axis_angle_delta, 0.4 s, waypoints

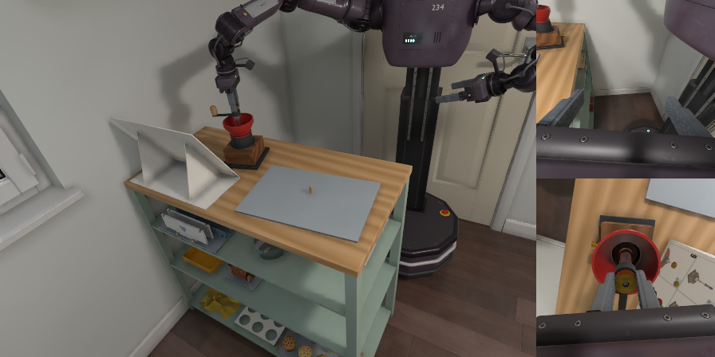R 518 -571 1107, 0 0 -100, 96 29 0, 27. L 289 103 1088, -31 -88 -36, -95 33 0, 110. Base. Camera 1443 98 1574, -69 -44 -58, -44 89 -15

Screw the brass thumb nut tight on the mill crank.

right position: 0.0 0.0 0.0; rotation: 0.02 0.02 -1.00 4.2; gripper: 1.7
left position: 0.0 0.0 0.0; rotation: -0.97 -0.18 0.17 0.1
base: 0.0 0.0 0.0
